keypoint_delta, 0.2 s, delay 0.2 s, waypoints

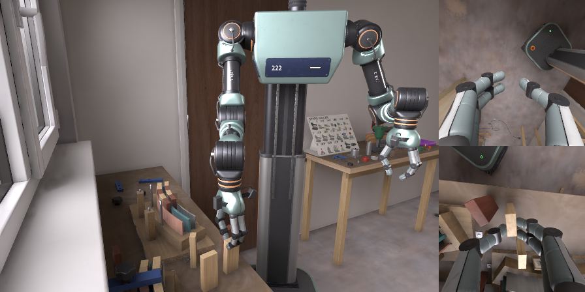R 24 420 640, 0 100 0, 57 0 -82, 11, tips 0 -15 145, 12 13 147, -12 14 147. L 566 303 825, -1 100 0, -61 -1 80, 23, tips 0 21 145, 12 -19 146, -12 -19 146. Base. Camera 1320, 0 25 97, 100 1 0

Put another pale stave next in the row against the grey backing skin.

R498449504505500490492500508t500517492i500486495m500486494 L499500500498501502504500495t500501500i500500500m500500500 B500500500
